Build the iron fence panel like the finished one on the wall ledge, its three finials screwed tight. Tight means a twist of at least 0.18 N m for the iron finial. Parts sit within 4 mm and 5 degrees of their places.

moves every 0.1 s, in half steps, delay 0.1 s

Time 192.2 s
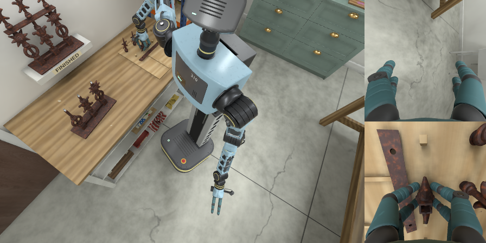C565 R441740514500600500418500558017t519483631i519516631m481518631r481482631e482628485 L575804246502570428463434435112t519566631i519434631m481434631r481566631e577700324

Rt500499500i500500499m500496500r500499500
Rt500509496i500485493m500486495r500515494
Rt500520491i500470484m500472486r500530485
Rt500527485i500462474m500464476r500540474
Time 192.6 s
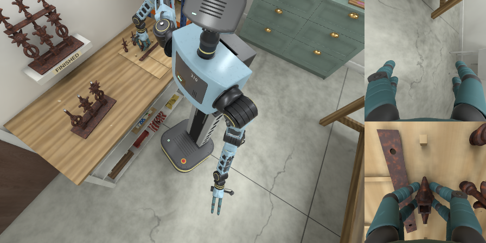C565 R441740514500600500418500558013t519484630i519514630m481515631r481483631e482628485 L575804247502570428463434435112t519566631i519434631m481434631r481566631e577700324

hold
Rt499525487
Rt499524487
hold
hold
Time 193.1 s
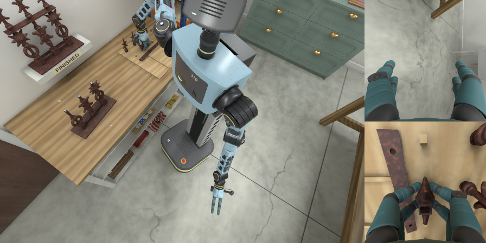C565 R441741514500600500418500558011t519486629i519513630m481514630r481485630e482628485 L575804247502570428463434435112t519566631i519434631m481434631r481566631e577700324

R501478498
R499458498499500502500
R495438490498500506500
R484430477499498510500
R461428449499498512500
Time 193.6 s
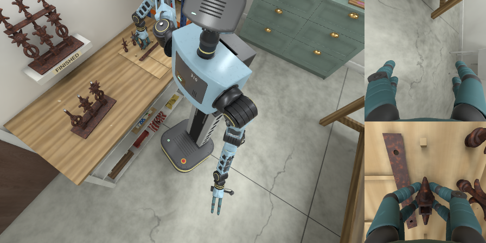C565 R441735513499600500418499558011t519486629i519513630m481514630r481485630e485622484 L575804247502570428463434435112t519566631i519434631m481434631r481566631e577700324

R437428421498496514500
R419432397497496516500
R409438384498496514500
R405442375498498514500
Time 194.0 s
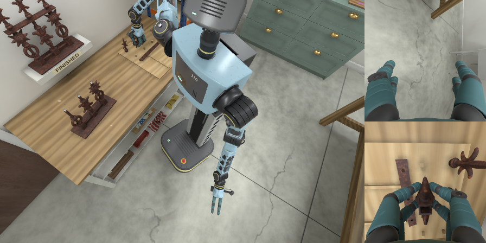C565 R431724502491600499418493556011t519486629i519513630m481514630r481485630e485614482 L575804247502570428463434435112t519566631i519434631m481434631r481566631e577700324

R405446368499498512500
R406448364499498510500
R408450365497498510500t499524488m500464476
R409452363497498510500
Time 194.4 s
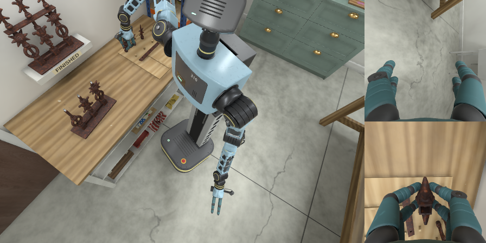C565 R416715482485599499418488555011t519486629i519513630m481514630r481485630e478608479 L575804246502570428463434435112t519566631i519434631m481434631r481566631e577700324

R411454362
R413454360498498508500
R416454359
R418454360500498506500
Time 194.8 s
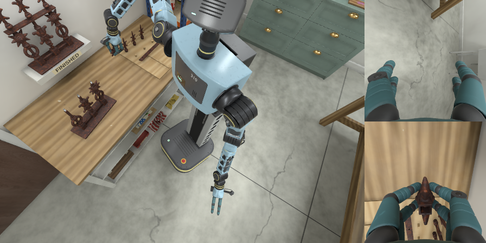C565 R401708461482598498418485555011t519486629i519513630m481514630r481485630e469608477 L575805246502570428463434435112t519566631i519434631m481434631r481566631e577700324

R418452358500498506500
R421452356500498506500
R425452355498498506500
R428452354
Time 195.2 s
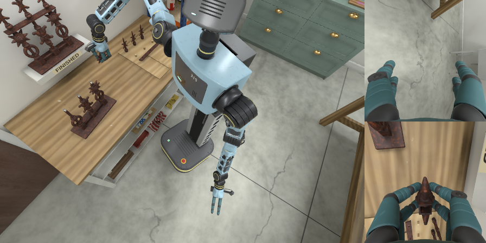C565 R388701439480598499417483554011t519486629i519513630m481514630r481485630e457616475 L575805246502570428463434435112t519566631i519434631m481434631r481566631e577700324

R432452353499498504500
R435452352
R439452351499498502500e403636418
R444452348
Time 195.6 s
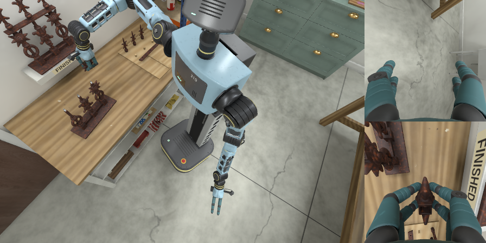C565 R376694416478598498417483552011t519486629i519513630m481514630r481485630e442635467 L575805246502570428463434435112t519566631i519434631m481434631r481566631e577700324

R449450346500498500500
R457450340501498498500
R464448337501496496500
R473450336504496495500
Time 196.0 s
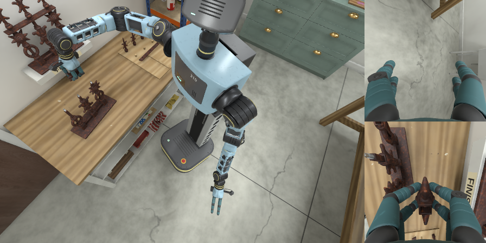C565 R368688392480598498416484552011t519486629i519513630m481514630r481485630e428650445 L575805246502570429462434435112t519566631i519434631m481434631r481566631e577700324

R483450335504494493500t499523488i500463475m500464475
R498454335503494490500
R511460339502494486500
R524478359504492480500
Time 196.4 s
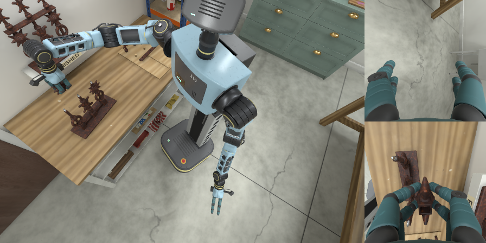C565 R365681366486599499414489550011t519486629i519513630m481514630r481485630e421648418 L575805246502570429463434435112t519566631i519434631m481434631r481566631e577700324

R531498386505492474500
R527520429504494480500
R517534463501496488500
R508530488
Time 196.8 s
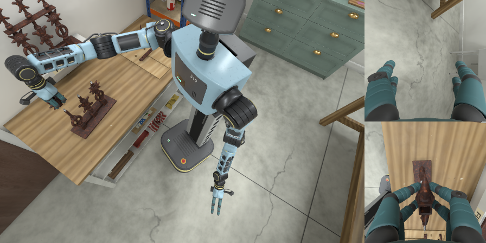C565 R369681349498600501412498547011t519486629i519513630m481514630r481485630e422645401 L575805246502570429463434435112t519566631i519434631m481434631r481566631e577700324

hold
hold
hold
R504498501500500500500
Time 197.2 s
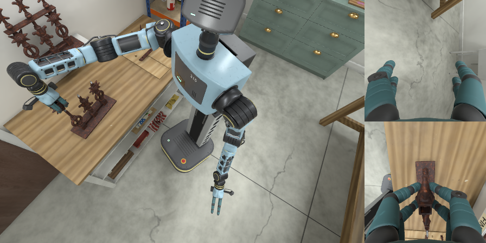C565 R369684348500600501412499547011t519486629i519513630m481514630r481485630e423645400 L575805246502570429463434435112t519566631i519434631m481434631r481566631e577700324

hold
hold
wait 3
R505496506
hold
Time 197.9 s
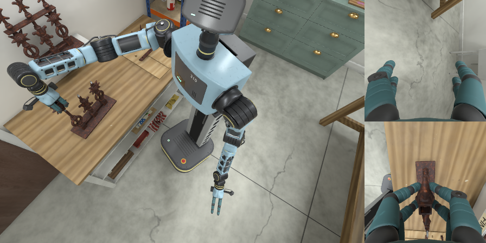C565 R369684348500600501412499547011t519486629i519513630m481514630r481485630e423645400 L575805246502570429463434435112t519566631i519434631m481434631r481566631e577700324

hold
R503498503
hold
Rt500523489m500464474
hold
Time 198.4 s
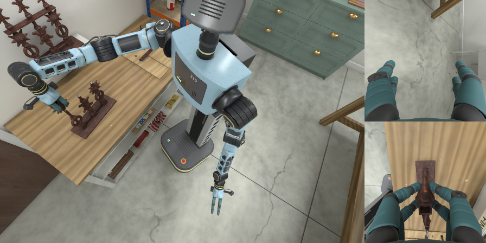C565 R369684348500600501412499547011t519486629i519513630m481514630r481485630e423646401 L575805246502570429463434435112t519566631i519434631m481434631r481566631e577700324

hold
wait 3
R501500504
R498506506498500499500
R498514506
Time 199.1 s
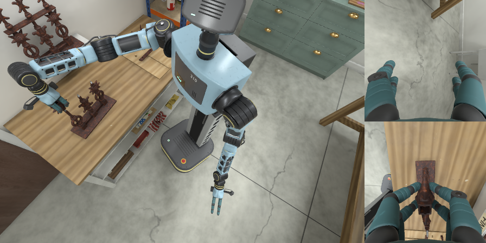C565 R369685349500600501412500547011t519486630i519513630m481514630r481485630e423646401 L575805246502570429463434435112t519566631i519434631m481434631r481566631e577700324

R499518504
R501522502
R501524502
R502524501
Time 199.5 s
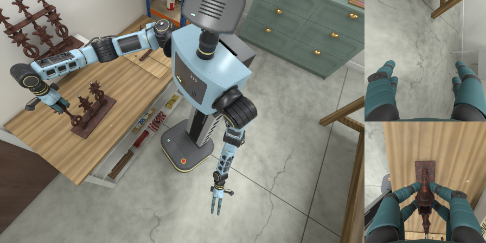C565 R369688349500600500412500547011t519486630i519513630m481514630r481485630e423647401 L575805246502570429463434435112t519566631i519434631m481434631r481566631e577700324

R503522503
R504516501
R504508501500500500500
hold
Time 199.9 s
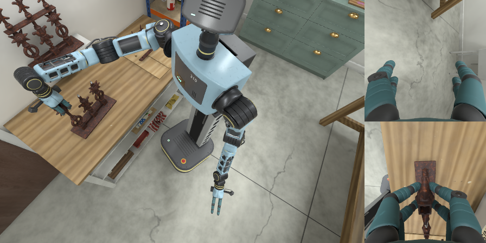C565 R369692349500600500412500547011t519486630i519513630m481514630r481485630e423649402 L575805246502570429463434435112t519566631i519434631m481434631r481566631e577700324

hold
hold
R501512502
R501528502e500504500
R501548502
